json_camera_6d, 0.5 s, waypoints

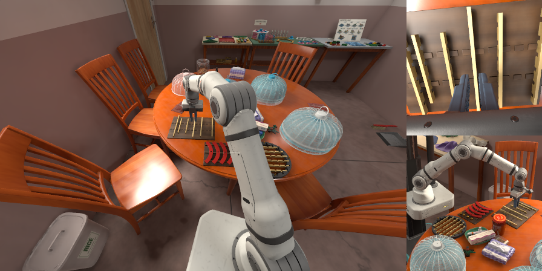R -57 -98 810, 0 68 73, 100 4 -4, 13. Camera 597, 0 -68 -73
{"arm": {"position": [-0.057, -0.098, 0.810], "rotation": [0.054, -0.728, 0.683, 0.999, 0.039, -0.037], "gripper": 0.013}}

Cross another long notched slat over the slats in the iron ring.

{"arm": {"position": [-0.056, -0.068, 0.842], "rotation": [0.055, -0.728, 0.683, 0.998, 0.040, -0.038], "gripper": 0.013}}
